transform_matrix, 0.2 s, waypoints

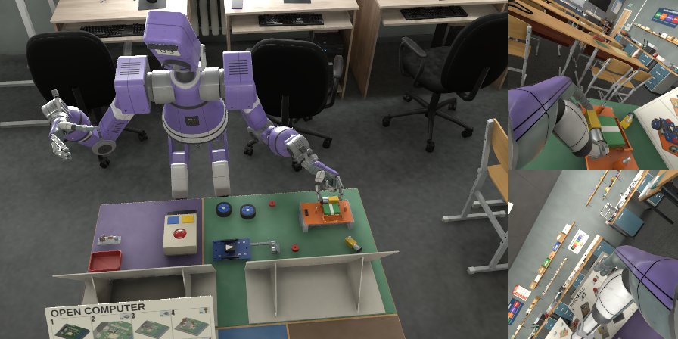R 348 -336 353, 50 87 3, 87 -50 -2, 96, tips 15 -12 123, 21 106 124, 4 106 125, -13 107 122. L 405 489 71, 86 -4 -51, 0 -100 8, 38, tips 14 -11 125, 15 -84 125, 6 -45 63, -10 -43 56. Base. Camera 1548 144 1363, -71 5 -70, 7 100 -1
right matrix: 0.007 0.868 0.496 0.348 -0.037 -0.496 0.868 -0.336 0.999 -0.024 0.028 0.353; gripper: 0.096; thumb: 0.015 -0.012 0.123; index: 0.021 0.106 0.124; middle: 0.004 0.106 0.125; ring: -0.013 0.107 0.122
left matrix: 0.511 0.001 0.860 0.405 0.067 -0.997 -0.039 0.489 0.857 0.077 -0.510 0.071; gripper: 0.038; thumb: 0.014 -0.011 0.125; index: 0.015 -0.084 0.125; middle: 0.006 -0.045 0.063; ring: -0.010 -0.043 0.056
base: 0.000 0.000 0.000

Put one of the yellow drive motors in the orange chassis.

left matrix: 0.513 0.001 0.859 0.404 0.058 -0.998 -0.034 0.490 0.857 0.067 -0.511 0.071; gripper: 0.023; thumb: 0.017 -0.038 0.120; index: 0.017 -0.057 0.121
